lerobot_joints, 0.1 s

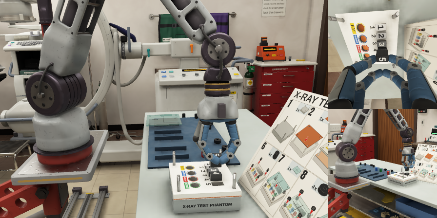R joints 21 21 121 -13 36 -8, 698 -197 123, -1 -14 -99, 100 -5 0, 23, tips 18 -19 147, 18 20 147, -18 6 143, -18 -5 143. Torso joints 425. Base. Camera 540 -774 405, 5 96 -26, 100 -6 -3
{"j1.pos": 20.9, "j2.pos": 21.4, "j3.pos": 120.7, "j4.pos": -12.9, "j5.pos": 36.0, "j6.pos": -8.0, "grip.pos": 18, "thumb_x.pos": 18.2, "thumb_y.pos": -19.1, "thumb_z.pos": 147.1, "index_x.pos": 18.4, "index_y.pos": 19.5, "index_z.pos": 146.9, "middle_x.pos": -18.4, "middle_y.pos": 6.5, "middle_z.pos": 143.3, "ring_x.pos": -18.4, "ring_y.pos": -5.4, "ring_z.pos": 143.4, "t1.pos": 424.9, "forward.pos": 0.0, "left.pos": 0.0, "turn_left.pos": 0.0}

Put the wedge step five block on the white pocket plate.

{"j1.pos": 23.8, "j2.pos": 24.3, "j3.pos": 120.0, "j4.pos": -14.2, "j5.pos": 33.3, "j6.pos": -10.4, "grip.pos": 6, "thumb_x.pos": 18.2, "thumb_y.pos": -6.8, "thumb_z.pos": 142.7, "index_x.pos": 18.4, "index_y.pos": 0.8, "index_z.pos": 140.0, "middle_x.pos": -18.4, "middle_y.pos": -0.7, "middle_z.pos": 140.2, "ring_x.pos": -18.4, "ring_y.pos": 2.3, "ring_z.pos": 140.0, "t1.pos": 425.0, "forward.pos": 0.0, "left.pos": -0.2, "turn_left.pos": 0.0}
